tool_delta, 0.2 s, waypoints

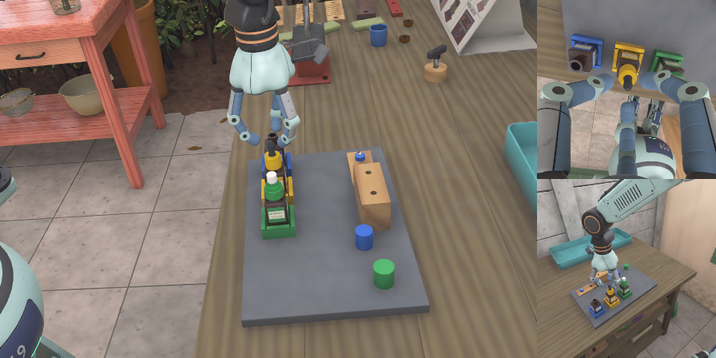R -52 457 718, 0 100 0, -32 0 -95, 34, tips 0 -25 146, 23 12 146, -21 14 147. Camera 1423, -7 60 79, 99 12 0

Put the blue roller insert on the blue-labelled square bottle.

R525475491500500500499t500501500i499500500m501499500
